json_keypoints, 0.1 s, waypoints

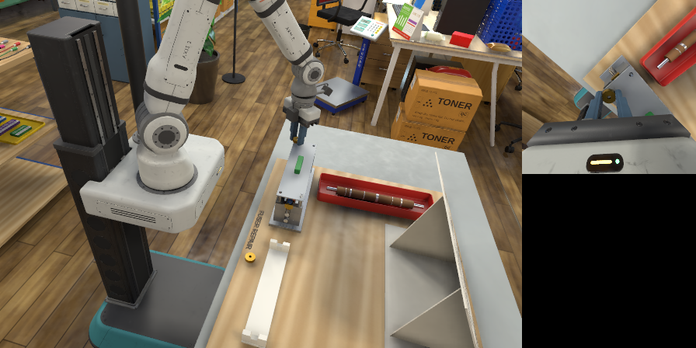R 384 234 138, 1 0 -100, 76 -65 1, 23. Base. Camera 439 -695 733, -13 77 -63, 97 23 7
{"arm": {"points": [382.5, 233.3, 258.0, 367.3, 247.4, 137.9, 400.1, 219.6, 138.1]}, "base": [0.0, 0.0, 0.000]}

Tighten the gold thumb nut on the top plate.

{"arm": {"points": [383.1, 233.9, 258.8, 363.5, 251.3, 138.8, 403.4, 217.9, 138.8]}, "base": [0.1, 0.0, 0.000]}
